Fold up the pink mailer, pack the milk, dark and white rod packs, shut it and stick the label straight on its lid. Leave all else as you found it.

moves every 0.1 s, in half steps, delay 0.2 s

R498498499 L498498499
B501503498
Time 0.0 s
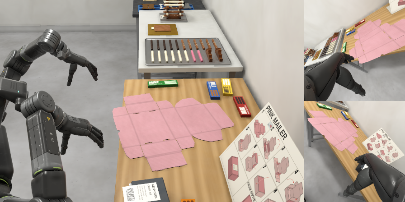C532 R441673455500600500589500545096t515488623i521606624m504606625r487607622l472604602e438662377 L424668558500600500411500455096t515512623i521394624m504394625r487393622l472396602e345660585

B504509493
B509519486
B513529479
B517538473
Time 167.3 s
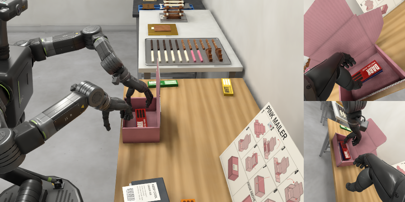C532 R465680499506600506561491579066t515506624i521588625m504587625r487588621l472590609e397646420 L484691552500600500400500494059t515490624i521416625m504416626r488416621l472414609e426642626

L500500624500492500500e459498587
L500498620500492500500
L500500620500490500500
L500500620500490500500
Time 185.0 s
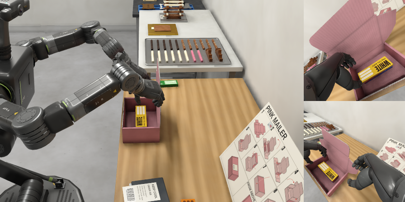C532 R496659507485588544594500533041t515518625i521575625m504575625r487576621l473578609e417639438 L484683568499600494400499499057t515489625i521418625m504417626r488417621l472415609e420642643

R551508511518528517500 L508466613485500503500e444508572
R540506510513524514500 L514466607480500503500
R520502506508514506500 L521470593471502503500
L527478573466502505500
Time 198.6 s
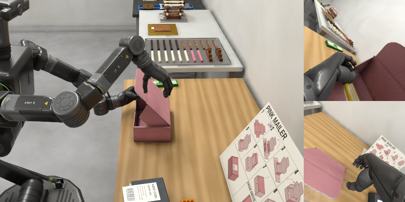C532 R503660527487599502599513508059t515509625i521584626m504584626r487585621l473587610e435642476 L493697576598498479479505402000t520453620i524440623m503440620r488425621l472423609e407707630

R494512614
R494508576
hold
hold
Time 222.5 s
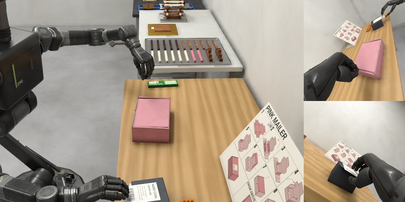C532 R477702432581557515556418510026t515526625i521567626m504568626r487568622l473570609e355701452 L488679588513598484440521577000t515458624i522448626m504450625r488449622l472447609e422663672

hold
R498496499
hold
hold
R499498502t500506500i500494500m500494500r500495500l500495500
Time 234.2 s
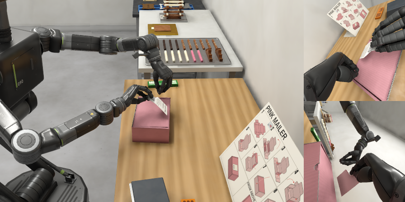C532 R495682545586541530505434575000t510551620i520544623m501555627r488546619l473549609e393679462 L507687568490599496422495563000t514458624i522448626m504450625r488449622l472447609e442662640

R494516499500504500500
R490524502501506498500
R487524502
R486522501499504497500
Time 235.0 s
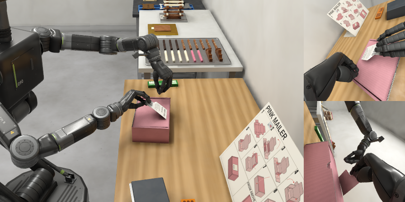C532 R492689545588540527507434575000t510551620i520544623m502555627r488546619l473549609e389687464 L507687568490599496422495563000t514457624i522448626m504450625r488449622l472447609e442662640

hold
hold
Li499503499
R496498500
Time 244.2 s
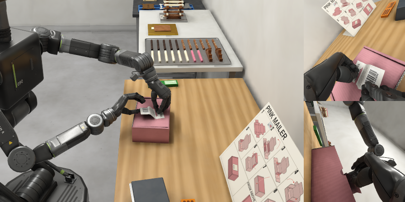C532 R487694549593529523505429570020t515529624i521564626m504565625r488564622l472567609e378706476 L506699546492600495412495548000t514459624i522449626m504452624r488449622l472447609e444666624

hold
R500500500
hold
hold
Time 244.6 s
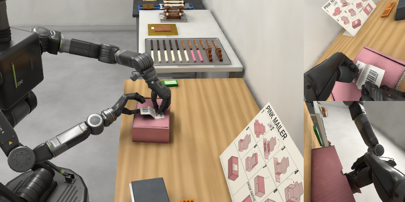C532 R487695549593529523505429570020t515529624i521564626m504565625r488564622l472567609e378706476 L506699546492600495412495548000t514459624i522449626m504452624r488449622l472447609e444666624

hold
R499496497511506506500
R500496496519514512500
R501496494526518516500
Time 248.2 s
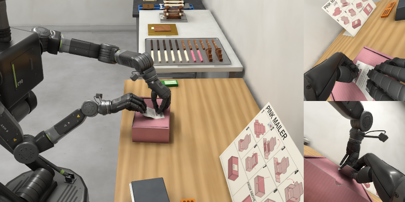C532 R488694543582556508556417506000t515542624i521555625m504556626r488551622l472553609e371718504 L506699546492600495412495548000t514459624i522449626m504452624r488449622l472447609e444666624

Rt501510496i500497498m500498498 L499502502
L499492502
Ri500495498m500496499r500499500l500499500 L498478504500500500500
L498462521500504500500
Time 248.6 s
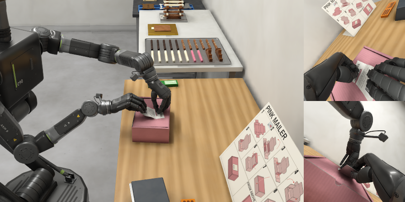C532 R489695543582556508556417506000t515544623i521556625m504556625r488552622l472554609e371718504 L506699547491599495412495547000t514458624i522449626m504451625r488449622l472447609e444666624

L496456541500510500500
L498460564500514500500
L497466573500518500500
L498466580500520500500t501497499
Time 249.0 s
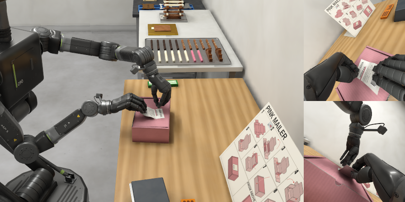C532 R489694543582556508556417506000t515544623i521555625m504556625r488551622l473553609e371718504 L506692555491599495415495553000t514458624i522449626m504451625r488449622l472447609e444664629

L498470576500520500500i500502499
L499478549
L499490520
Li499502499
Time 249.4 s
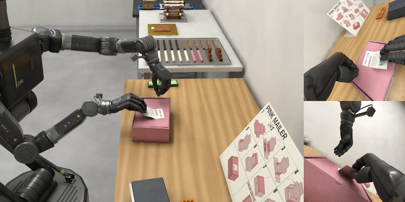C532 R489694543582556508556417506000t515544623i521555625m504556625r488551622l473553609e371718504 L506687568491600496421495562000t515458623i522449626m504451625r488449622l472447609e442662640

hold
hold
hold
L497524496
L497550494
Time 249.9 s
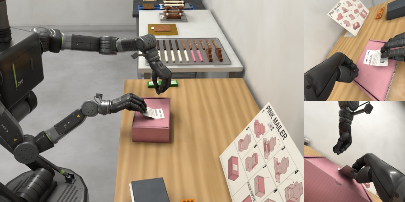C532 R489694543582556508556417506000t515544623i521555625m504556625r488551622l473553609e371718504 L506687568491599496421495562000t515458623i521448626m504451625r488449622l472447609e442662640

L497560494
R498496499 L497544496
R506488501e516492491 L498530499e496508503
R514478503e530484482 L496522498
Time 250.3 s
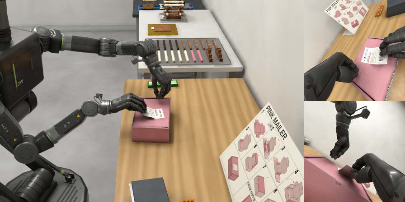C532 R489694543582556508556417506000t515544623i521555625m504556625r488551622l473553609e371718504 L506696567491599496421495562000t515458623i521448626m504450625r488449622l472447609e441667640

R521474502e536480483 L498512499
R521476502i499496499m501496498e532482492
R518480500
R513482500
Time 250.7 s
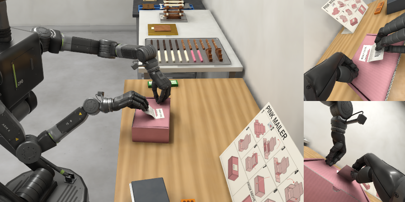C532 R492691544582556508556417506000t515544623i521555625m504556625r488551622l473553609e377715501 L506699567491600496421495562000t515458623i521448625m504451624r488449622l472447609e440667640

R511484501
R509486500
R507484499e514490494
R505486498e515488490
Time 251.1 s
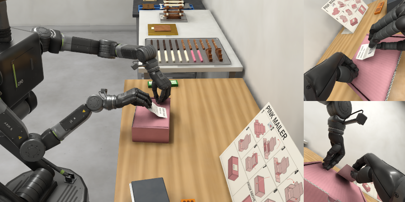C532 R495688544582556508556417506000t515544623i521555625m505555625r488551622l473553609e380713501 L506699567491600496421495562000t515458623i521448625m504451625r488449622l472447609e440667640

Re510492490
hold
R498498499
hold
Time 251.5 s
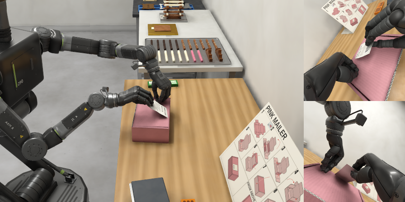C532 R496686544582556508556417506000t515544623i521555625m505555625r488551622l473553609e382711500 L506699567491600496421495562000t515458623i521448625m504451624r488449622l472447609e440667640

hold
R490502502500512500500e494506520
R482506504500522500500e488510535
R477510506501522498500e485512528
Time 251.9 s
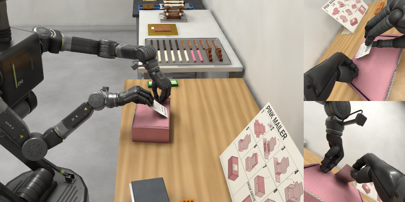C532 R496686544582556508556417506000t515544623i521555625m505555625r488551622l473553609e382711501 L506699567491600496421495562000t515458623i521448625m504451625r488449622l472447609e440667640

R478510502501512498500e487508507
R480516499e489508492
R483516498e491506486
R489512499e494504490
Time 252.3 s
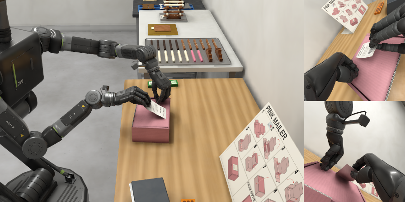C532 R492689545583556499556417499000t515544623i521555625m505555625r488551622l473553609e379713503 L506699567491600496421495562000t514458623i521448625m504451625r488449622l472447609e440667640

Re497500496
hold
hold
R496498498t500507498i500495498
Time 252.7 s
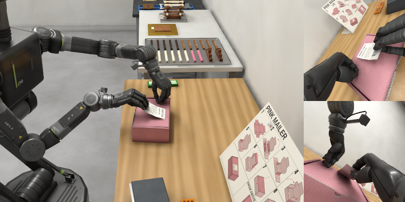C532 R491691545583556499556417499000t515544623i521555625m505555625r488551622l473553609e378714502 L506699567491600496421495562000t514458623i521448625m504451624r488449622l472447609e440667640

R494502499
R489510499
R487518500
R488518498
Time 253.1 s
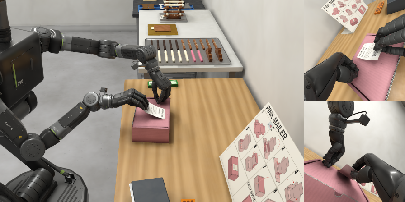C532 R490692545583556499556417499000t515544624i521555625m505555625r488551622l473553609e377714502 L506699567491600496421495562000t514458623i521448625m504451624r488449622l472447609e440667640

R489518499
R489516499
R492512498
hold
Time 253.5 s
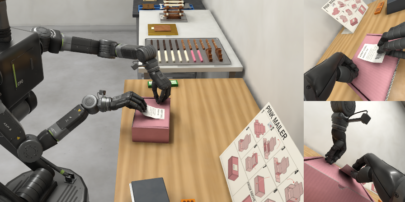C532 R489695545583556499556417499000t515544624i521555625m505555625r488551622l473553609e374716503 L506699567491600496421495562000t514458623i521448625m504451624r488449622l472447609e440667640

R498500499
hold
hold
L498482490500498500500
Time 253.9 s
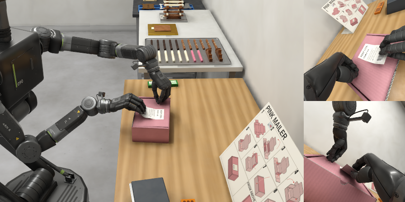C532 R488697545583556499556417499000t515544624i521555625m505555625r488551622l473553609e373717503 L506699567491600496421495562000t514458623i521448625m504451624r488449622l472447609e440667640

L498466478500494500500
L499464447500486500500
L497478424500480500500
L499492409500480500500
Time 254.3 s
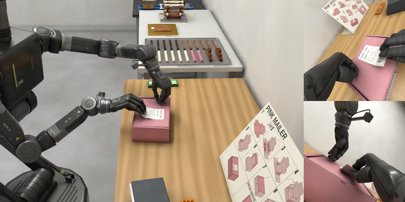C532 R488697545583556499556417499000t515544624i521555625m505555625r488551622l473553609e373717503 L506696565491600496420495560000t514458623i521448625m504451625r488449622l472447609e442665637

L499498416500480500500
L498510440
L497520467
L497522489
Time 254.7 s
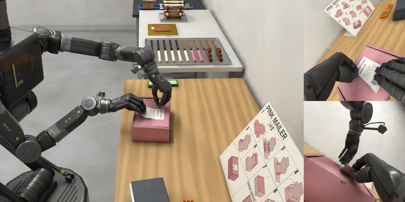C532 R488697545583556499556417499000t515544624i521555625m505555625r488551622l473553609e373717503 L507695549491599495413495548000t514458623i521448625m504450625r488449622l472447609e444665624

L497516496
L496512500
L497510501
hold
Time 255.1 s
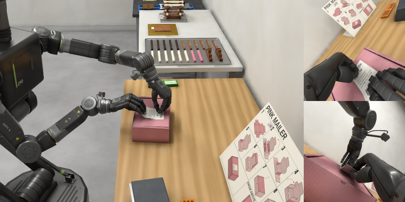C532 R488697545583556499556417499000t515544624i521555625m505555625r488551622l473553609e373717503 L506699546491599495412495548000t514458623i521448625m504451625r488449622l472447609e444666623

hold
L497506501502498501500
hold
hold
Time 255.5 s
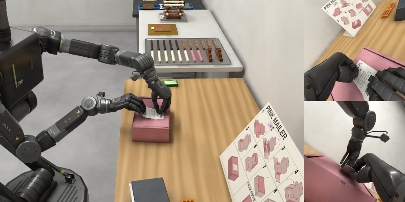C532 R488697545583556499556417499000t515544624i521555625m505555625r488551622l473553609e373717503 L506699546492599494412495548000t514458623i521449625m504451624r488449622l472447609e444667623

hold
R498496499t500504499i500497499m500498499
R499494497t501500500i500499500m500499500
R501494498t500499500i500501500m500501500r500501500l500501500
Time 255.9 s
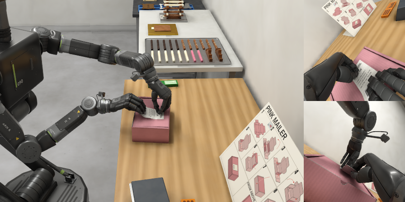C532 R488697545583556499556417499000t515543624i521555625m505555625r488551622l473553609e373717503 L506699546492600495412495547000t514458623i521449625m504451624r488449622l472447609e444667623

R501494498t500498500i500502500m500502500r500502500l500502500
R500494500t500498500i500503500m500503500r500503500l500503500
R500492500t500497500i500503500m500503500r500504500l500504500
Rt499488500i500508500m500508500r500511500l500508500
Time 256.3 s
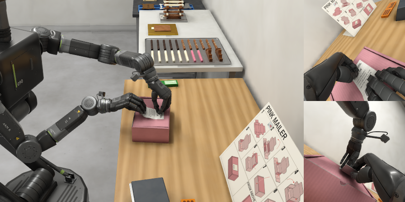C532 R488696545583556499556417499000t515542624i521557625m505556625r488552622l473555609e374716503 L506699546492600495412495547000t514458623i521449625m504451624r488449622l472447609e444667623

Rt500486500m500506500r500511500
R498498499t500486500i500504501l500507500
Rt500490500l500505500
hold
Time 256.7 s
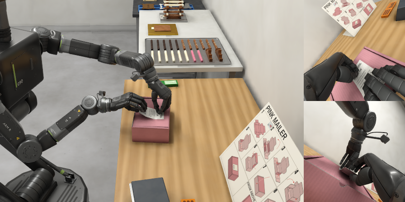C532 R489696545583556499556417499020t515528624i521564625m505564625r488564622l473563609e374716503 L506699546492600495412495547000t514458623i521449625m504451624r488449622l472447609e444667623

Rt499497500
Rt499500500 Li500501500
Rt499501500
R489496499t499503500
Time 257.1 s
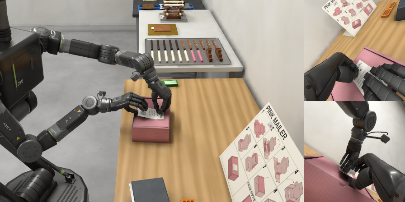C532 R489695545583556499556417499025t515524624i521564626m505564625r488565622l473566609e374716503 L506699546492600495412495547000t514458624i521449625m504451624r488449622l472447609e444667623

R479496500t499503500
R470496500t499503500e486506488
R465494502t499502500 Lt500497499
R463492501t500502500
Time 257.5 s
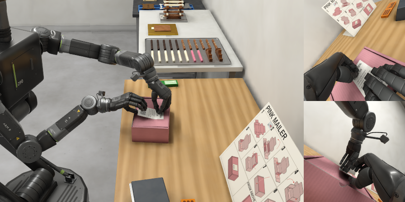C532 R487695545583556499556417499022t515527624i521564626m505564625r488565622l473566609e373717502 L506699546491599495412495547000t514459624i521450625m504452624r488449622l472447609e444667623

R463488501
R459478501
R453468502
R461468502
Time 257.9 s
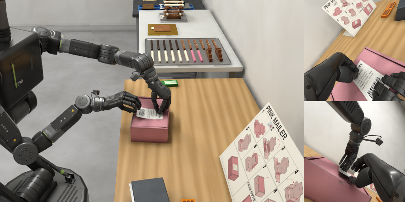C532 R480694545583556499556417499020t514529624i521564626m505564625r488565622l473566609e369719500 L506699546492599495412495547000t514459624i521450625m504452624r488449622l472447609e444667623

R477482501
hold
hold
hold
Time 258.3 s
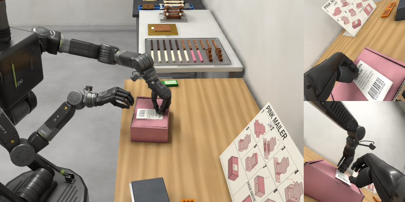C532 R474689546583556499556417499019t515529624i521564626m505564625r488565622l473566609e367719500 L506699546492599495412495547000t514459624i521450625m504452624r488449622l472447609e444667623

R507496488496488507500 Lt500497499
R513494475494476515500
R518492462491468520500
R517492464491466522500 Lt500498499
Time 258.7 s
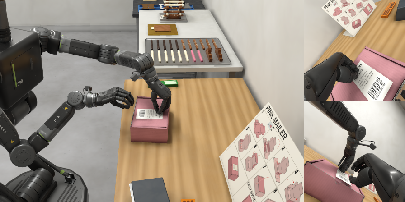C532 R475689544580559503559420505019t515529624i521564626m505564625r488565622l473566609e370717494 L506699546492599495412495547000t514459624i521450625m504452624r488449622l472447609e444667623

R516492465491466522500
R515492467491466520500
R515494467493468521500
R517494468492466523500
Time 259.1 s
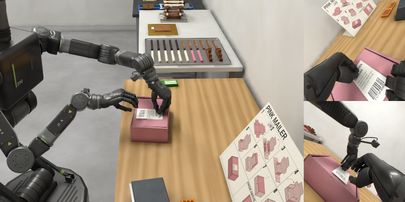C532 R478689538569571515567430524019t515529624i521564626m505564625r488565622l473566609e378704473 L506699546491599495412495547000t514460623i521450625m504452624r488449622l472447609e444667623

R517494468492466523500
R517494468492466523500
R517496468493468521500
R519496469493468521500
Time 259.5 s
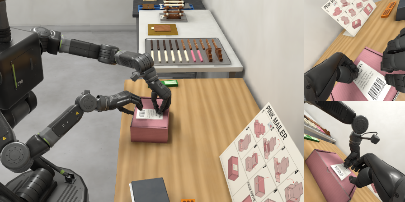C532 R481688532553581525569442543019t515529624i521564626m505564625r488565622l473566609e385685457 L506699546492600495412495547000t514460623i521450625m504452624r488449622l472447609e444667623

R523498469492468523500
R528500472493470521500e534432500
R536514483496476516500e536468521
R540530492497484510500
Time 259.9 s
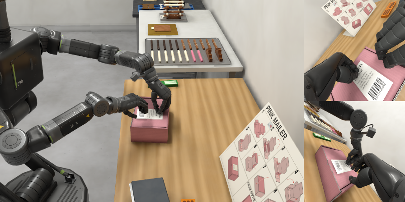C532 R486689526536589529566454560019t515529624i521564626m505564625r488565622l473566609e390668453 L506699546492600495412495547000t514460623i521450625m504452624r488449622l472447609e444667623

R530538503
R517536502499496502500
R504530502 Li501499500
R500526500 L494504503
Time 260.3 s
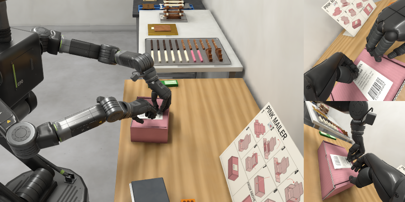C532 R492695525529591530563458565019t515529624i521564626m505564625r488565622l473566609e395669458 L506699546491599495412495547000t514460623i521450625m504452624r488449622l472447609e444667623

R497516501 L477504506500502500500
L456504511500504500500e494508533
L440504511i499501500
Rt500496501 L431504511t500497499
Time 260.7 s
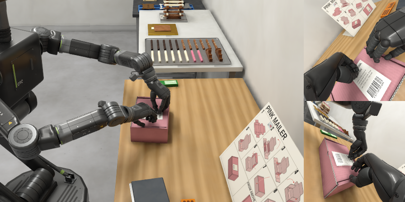C532 R492698525529591531563458565016t515533623i521564626m505564625r488565622l473566609e395671459 L502699547492600495413496548000t514459623i522448625m504451625r488449622l472447609e443668626

Rt500495501 L428504507
Rt500494502 L427506505i500502499
L436506493i500502499
Rt500493502 L449504480
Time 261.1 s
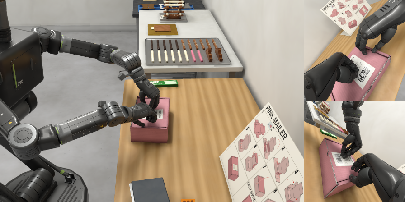C532 R492698525529591530563458565016t515532624i521564626m505564625r488565622l473566609e395671459 L489700548492600495413496549000t514458623i522449626m504451625r488449622l472447609e441670633

Rt500492501 L479504466
Rt500492501 L509502462
L539500469
Rt500491502 L557500483
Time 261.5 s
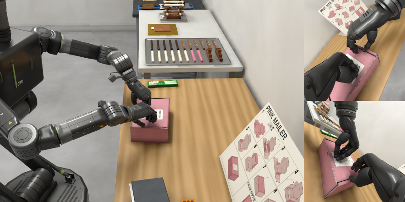C532 R492698525529591530563458565017t515532624i521564626m505564625r488565622l473566609e395671459 L486700543492600495413495549000t514459623i522449625m504452624r488449622l472447609e442671629

L567500493
Rt500490502 L568500495
Rt500490502 L567500497
L563500497e509478466
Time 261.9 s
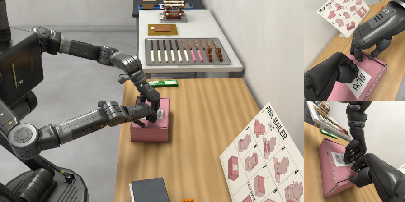C532 R492698525530591531563458565017t515531624i521564626m505564625r488565622l473566609e395671459 L499700540491599495413495549000t514459623i522450625m504452624r488449622l472447609e443669622

Rt500489502 L542500497
hold
Rt500488502 L504502502
hold
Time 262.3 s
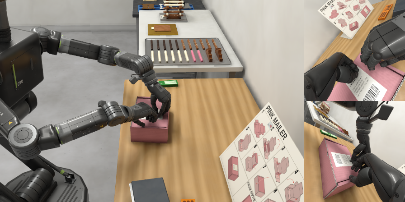C532 R492698525530590531563457565017t515531624i521564626m505564625r488565622l473566609e395671459 L506699539491599495413495549000t514459623i522449625m504452624r488449622l472447609e445665618

Rt500488502
R496498495t500482501i500505499m499506500r500505500l500505500 L498492504t500499500i500499500m500496501r500498500l500498500
R495480493t500475500i500511499m499511500r500510500l500511500 L499476506t500511502i501487502m500488502r499487501l499490501
R495464488t500468499i500515500m500514500r500511500l500514500 L499460511t500523502i500478502m499474502r500476501l498478501
R495456488t500473498r500510500 L499450511t500526501i499474500m500473501r500475500l500479500
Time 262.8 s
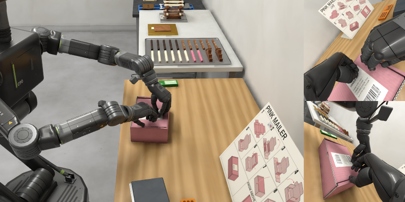C532 R492697525529591531563458565031t516522625i521568625m504569625r488569622l473571609e395671459 L506698540491599495413495549000t514460624i522446626m504448625r487445622l472444610e445665618

R479452480496506503500t499492499 L485454528i499483498m501482499l501485499
R451448465492514511500t499509500m500502500l500502500e472448451 L465460558500502496500i499491499m501492499l502490499
R427448450486522518500t499515501 L447468587501504494500t501503499i500497499l501494499
R415446446486526522500 L440470597499504493500t501501500i500499500
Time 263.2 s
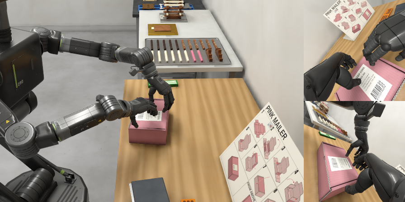C532 R488689520528592527567461564061t515503624i521579626m504579625r487579622l473581609e392665453 L504690545492600495413496549048t514485625i521422625m504422626r487421622l472422610e445662624

R414450445486526522500 L440472597498504495500
R416450442486526522500 L440472597500504496500
R417452443484526521500 L440470595501504494500
R417450443483526523500 L440470595501504494500e456484601
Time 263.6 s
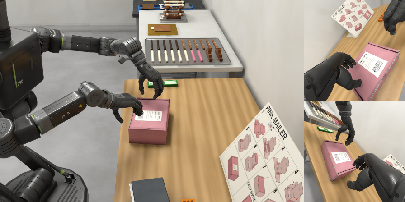C532 R472679509518597514581477554051t515513624i521579626m504579625r487579622l473582609e382653442 L493684564497600495414501551050t515486625i521420625m504421626r487420622l472418609e439664645

R433460455488520519500 L440470597501504494500
R462476478494510511500 L440472597500504496500
L440472597500504496500
R498498499499500502500 L442472596500504496500
